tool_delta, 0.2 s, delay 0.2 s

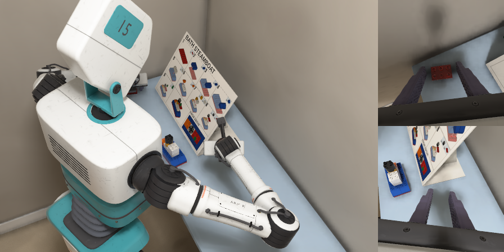R 136 1282 1061, -2 76 64, 100 0 3, 37. L -218 1416 1496, -9 83 55, 99 0 16, 70. Base. Camera 1433, 2 74 67, 100 -2 0

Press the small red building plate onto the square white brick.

R500500500 L500499500500500500467
